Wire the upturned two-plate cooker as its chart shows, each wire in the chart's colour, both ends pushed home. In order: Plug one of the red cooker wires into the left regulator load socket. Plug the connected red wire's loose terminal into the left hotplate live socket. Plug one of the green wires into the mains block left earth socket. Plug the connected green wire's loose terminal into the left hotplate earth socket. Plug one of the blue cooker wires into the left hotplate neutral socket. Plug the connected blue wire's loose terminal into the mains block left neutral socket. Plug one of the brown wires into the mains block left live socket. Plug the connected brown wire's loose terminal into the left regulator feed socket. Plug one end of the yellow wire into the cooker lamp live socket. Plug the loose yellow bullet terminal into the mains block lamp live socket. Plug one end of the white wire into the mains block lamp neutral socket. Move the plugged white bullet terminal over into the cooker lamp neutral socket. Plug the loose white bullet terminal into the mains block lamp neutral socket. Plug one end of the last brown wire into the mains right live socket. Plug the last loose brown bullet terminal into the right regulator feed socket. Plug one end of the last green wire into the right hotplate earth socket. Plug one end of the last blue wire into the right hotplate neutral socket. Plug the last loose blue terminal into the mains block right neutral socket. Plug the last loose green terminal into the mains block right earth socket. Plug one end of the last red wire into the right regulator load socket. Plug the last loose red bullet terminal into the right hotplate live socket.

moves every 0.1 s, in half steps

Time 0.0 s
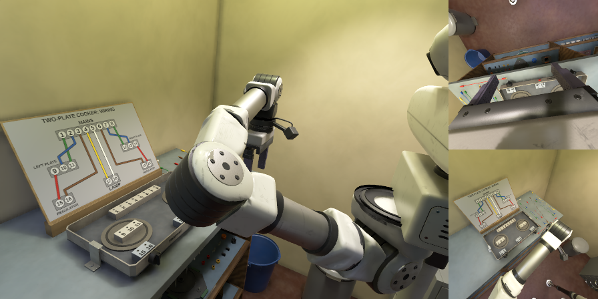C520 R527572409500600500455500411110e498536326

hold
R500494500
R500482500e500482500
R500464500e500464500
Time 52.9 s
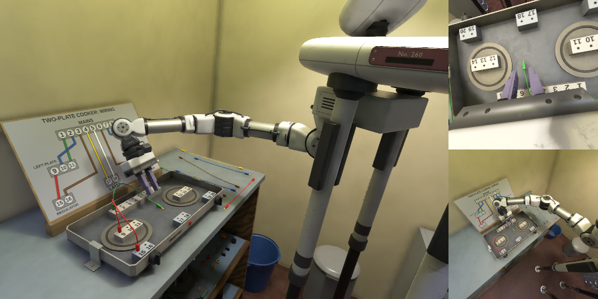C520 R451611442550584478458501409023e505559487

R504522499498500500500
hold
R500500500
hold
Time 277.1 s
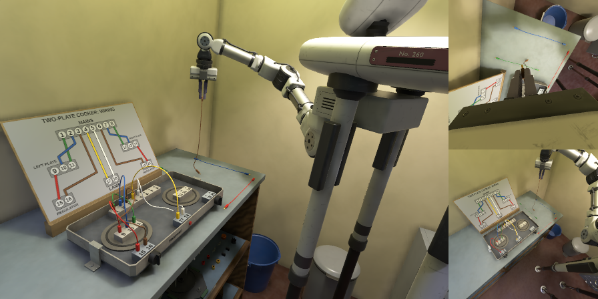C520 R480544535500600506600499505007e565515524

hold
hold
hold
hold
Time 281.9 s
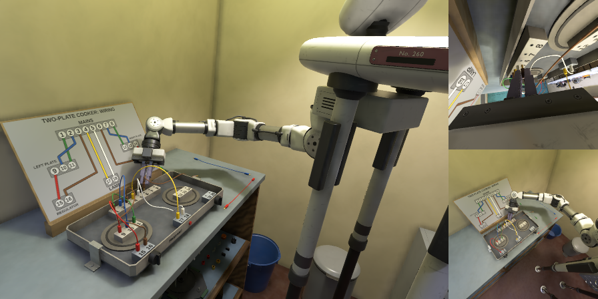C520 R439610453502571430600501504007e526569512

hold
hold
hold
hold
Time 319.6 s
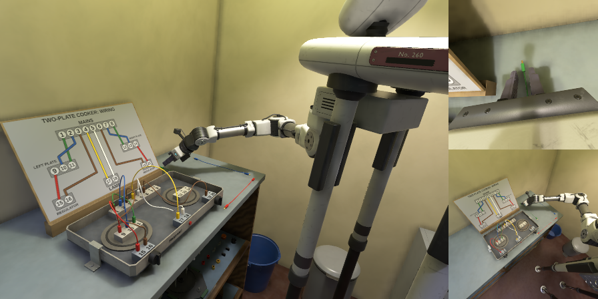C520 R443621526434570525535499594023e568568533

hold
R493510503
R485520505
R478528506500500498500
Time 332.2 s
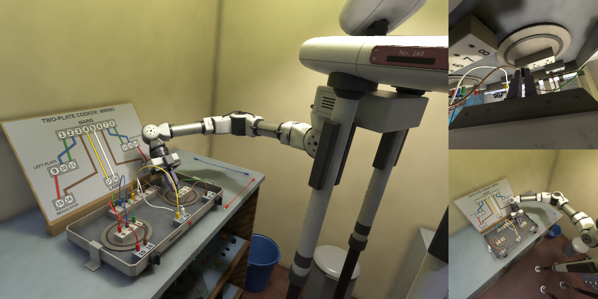C520 R467615455552571452567501574007e522563509

hold
hold
hold
R497494504
R490476510502500500500
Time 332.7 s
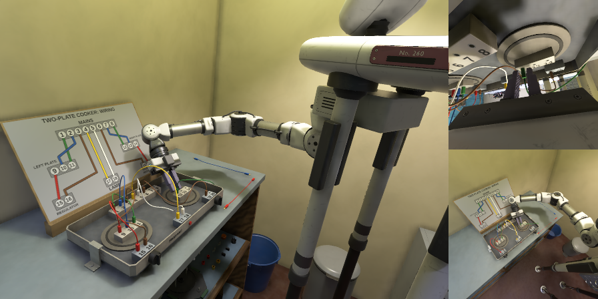C520 R467614455552571452567501574016e522562509

R484460521503500505500
R485458536506500509500
R494470554511498516503e521460527
R506484575517498526500
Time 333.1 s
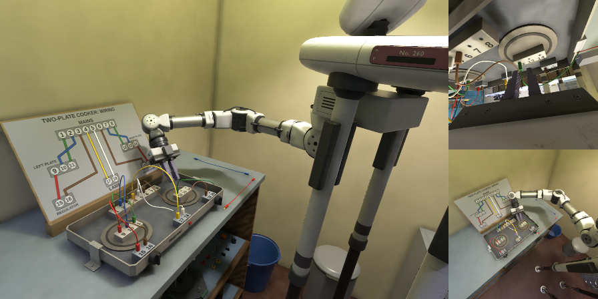C520 R465607462548576455567501574016e523557511

R514494593522498533500
R519498602526498536500e578462558
R518500605527496538500e585462555
R518500607527496538500e588464550
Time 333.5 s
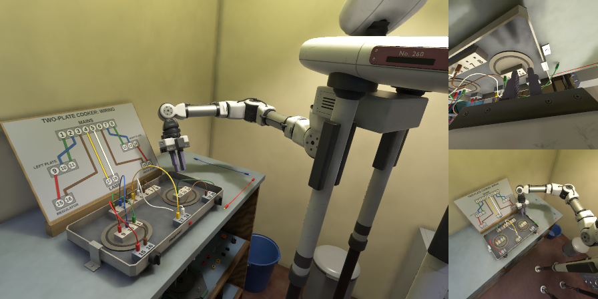C520 R467606478531589468566504575019e538549522

R520500608527496538500e591468544
R520502608527496538500e592474538
R520498608527496538503
R520498608528496536500
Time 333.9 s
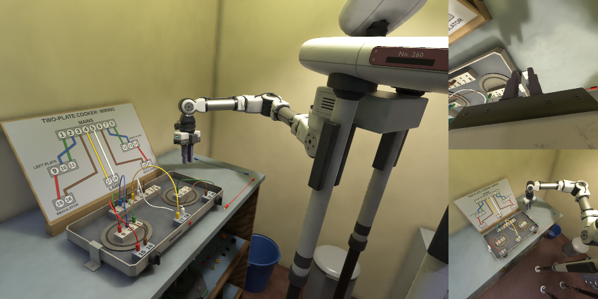C520 R471607500507599486562507578019e557544530

R520500606530496536500
R518500607530496536500e598496519
R520502608530496536500e601496514
R520502608530496536500
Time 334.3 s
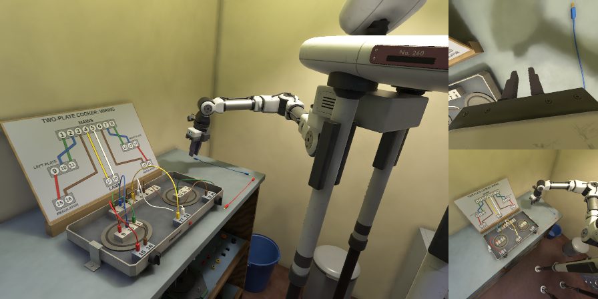C520 R475606524478597508557506582022e576543535

R520506606530496536500
R520510604530498536500
R521520602530498534500
R518530595530498532500
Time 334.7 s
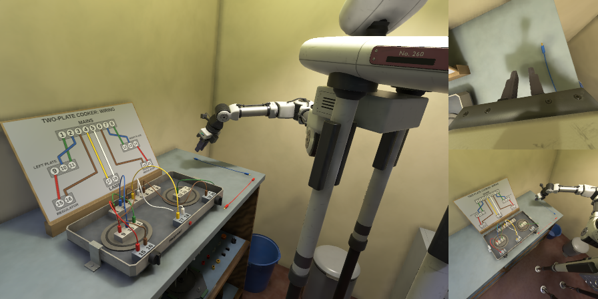C520 R479609545455586526554503584022e595549535

R514538582527498530500
R508542563522498525500
R504544544515498517500
R495544526
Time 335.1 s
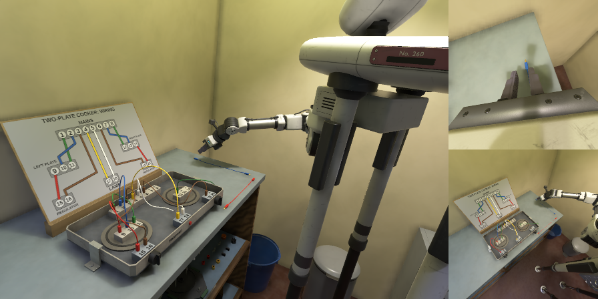C520 R481616558441572537552499585022e604561534

R493540513504500503500
R493524505
R498508502
hold
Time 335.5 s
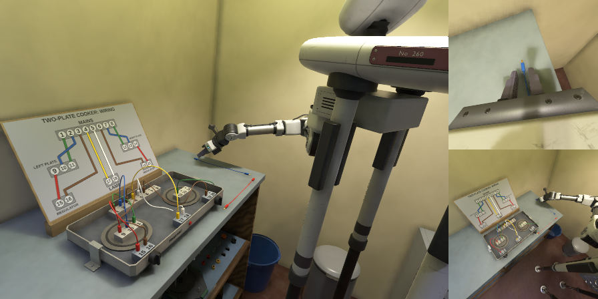C520 R480622560440570538552499585022e603565533

hold
R493510505
R486520509
R479528512
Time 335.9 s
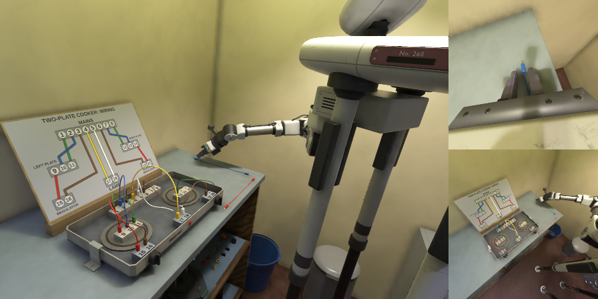C520 R478623561440571538552499585022e602566534

R479528512
R482524511
R486516508
R493508505
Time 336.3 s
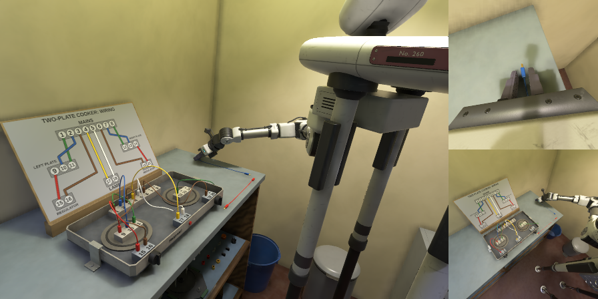C520 R475628563440571538552499585022e598568534

hold
R498504502500500500478
hold
hold
hold
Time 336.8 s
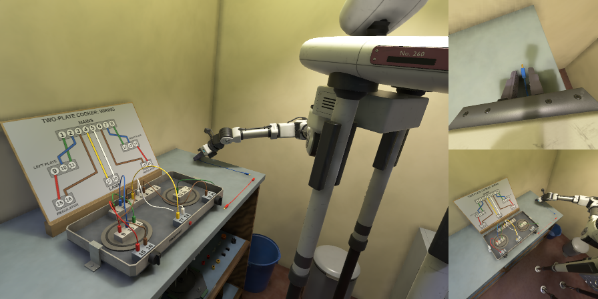C520 R475628563440571537552499585019e598568534

hold
hold
hold
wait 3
R502482502
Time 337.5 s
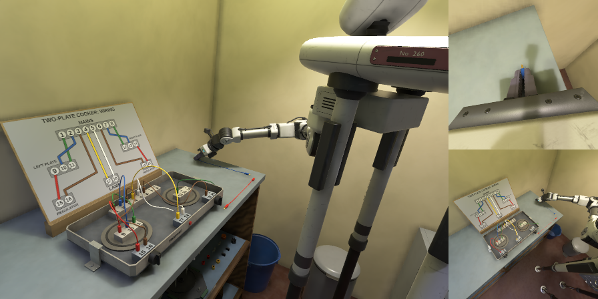C520 R474628563440571537552499585007e597569534

R500458502498502498500
R498436498496502497500
R498430491493504493500
R498420487490506488500
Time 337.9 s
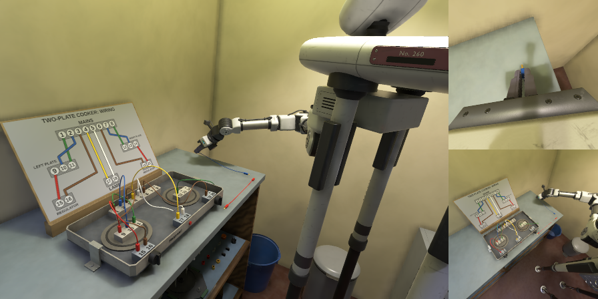C520 R474616562443574537554500584007e597561535

R495408483485508481500
R494396478482510476500e453402501
R493390474481514474500
R492388468479514473500
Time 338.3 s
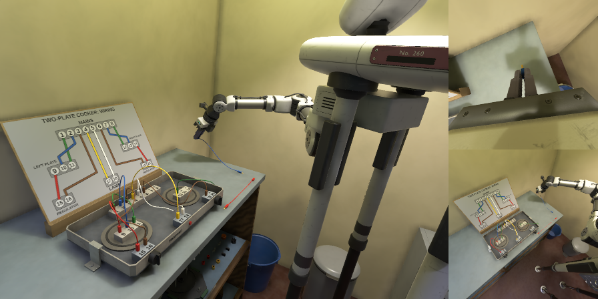C520 R473598558456584532559500580007e589543535

R493394464479514473500
R493402462478512475500e438434484
R492412460480510478500e438440482
R490420457480510478500e439450480
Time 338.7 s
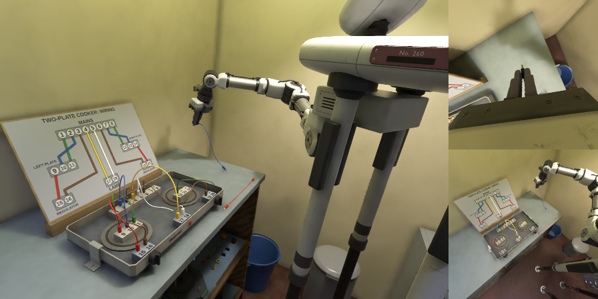C520 R472576550476595521567501575007e577530532

R491426453480512478500e435456477
R490430449478512477500
R490436445478512477500
R494458440478510477500
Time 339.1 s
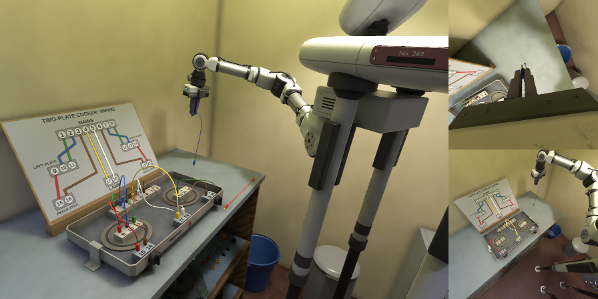C520 R470562539492599507573501569007e564522527

R496482438480510480500
R498506438481510482500e462500488
R499520441483510484500e471506492
R501532441483508484500e476516497
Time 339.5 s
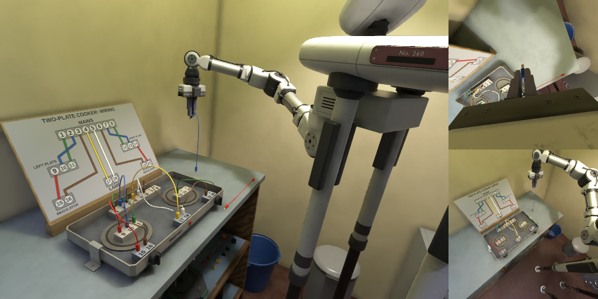C520 R470564527504600495577500563007e556522525

R501538441482506486500e482522500
R501542441482506486500e484522501
R502542439482506486500
R501546431480506486500
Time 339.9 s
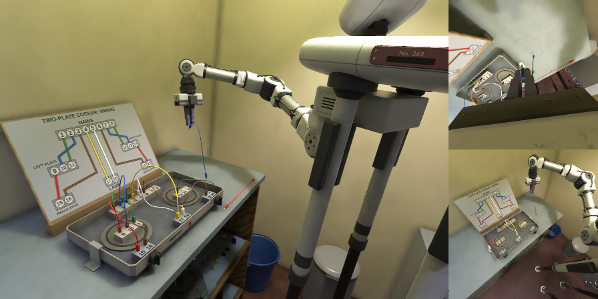C520 R470572515513598483580500560007e552526525

R500550427478506486500
R501552425478504486500e477540502
R501552423478504486500e476538499
R501552423478504486500e476542499
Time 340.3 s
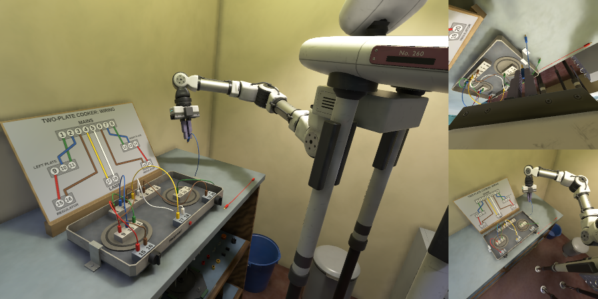C520 R470582500522592468582500558007e547534525

R501552423478504486500e474544497
R501550423478504486500e474544495
R501550421478504486500e474550495
R499548420478504486500e475550493
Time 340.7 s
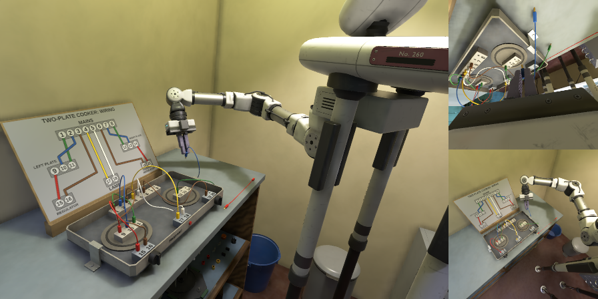C520 R471592484530584454583500555007e542543524

R499548420480502486500e476546489
R502550419482502488500e474552489
R501546421482502488500e478548489
R501542431483502491500
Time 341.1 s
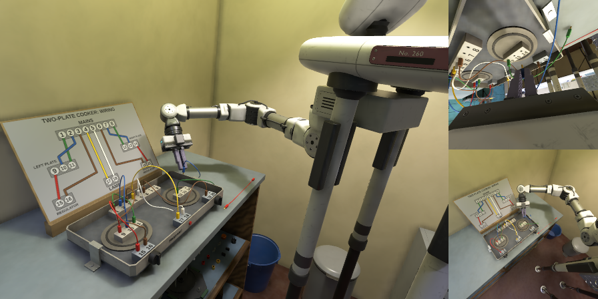C520 R471602468537574444584499554007e537553522

R501544445489502494500
R498542461493502496500
R497540473
R498526487
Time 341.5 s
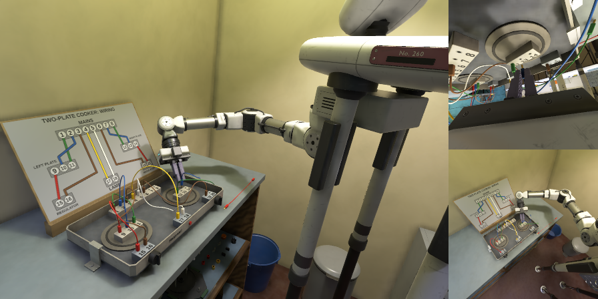C520 R470610461538571440584500554007e535561520

R501510496
hold
hold
hold
